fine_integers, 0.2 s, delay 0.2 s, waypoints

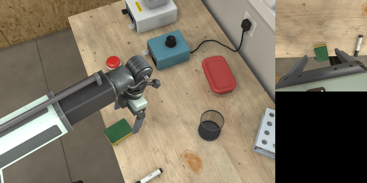R 162 -569 86, -7 28 -96, -97 -24 0, 110. Camera -337 -502 1077, 51 -12 -85, -35 -94 -7
16199,-56860,8607,-23109,18157,3446,11000

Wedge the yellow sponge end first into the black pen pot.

16192,-56900,6487,-23064,18124,3538,11000
